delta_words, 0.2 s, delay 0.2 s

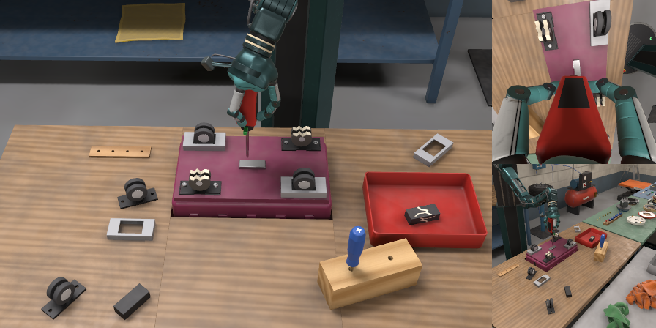R 3 877 1002, -3 100 -1, 62 3 79, 34, tips 0 -30 150, 25 15 150, -15 9 150. Base. Camera 1096, -1 72 70, 100 1 0

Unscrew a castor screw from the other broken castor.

R right 70 up 3 away 63 ccw 13 close 3t500542473i452472456m544475451 B500500500
